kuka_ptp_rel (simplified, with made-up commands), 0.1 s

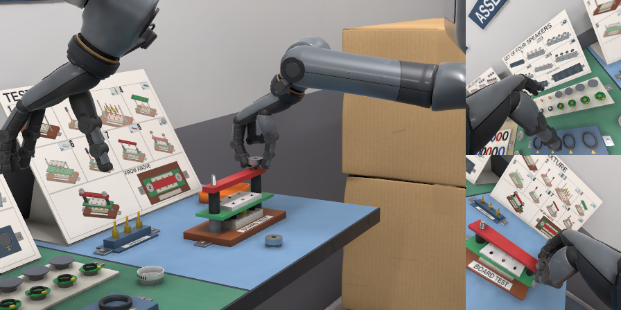R joints -15 30 16 108 26 -62 13, 448 -519 114, 1 1 -100, 94 -33 0, 25, tips 17 24 124, 25 65 125, 6 64 125, -13 40 66. L joints 83 36 -85 83 -126 63 -104, 606 -26 216, 0 0 -100, -100 0 0, 96, tips 17 13 122, 29 -106 123, 6 -107 125, -18 -107 121. Torso joints 776. Camera 176 863 419, 22 -95 -20, -98 -22 -3

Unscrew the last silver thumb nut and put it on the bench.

R: GRIP(5.8)
R: SET_thumb({thumb_x 2.0, thumb_y 13.4, thumb_z -7.0})
R: SET_index({index_x -1.0, index_y -6.3, index_z -2.7})
R: SET_middle({middle_x 0.0, middle_y -6.0, middle_z -3.2})
R: SET_ring({ring_x 0.0, ring_y 0.0, ring_z -2.0})
L: PTP_REL {A1 -0.02, A2 -0.02, A3 0.00, A4 -0.07, A5 0.02, A6 -0.03, A7 -0.05}
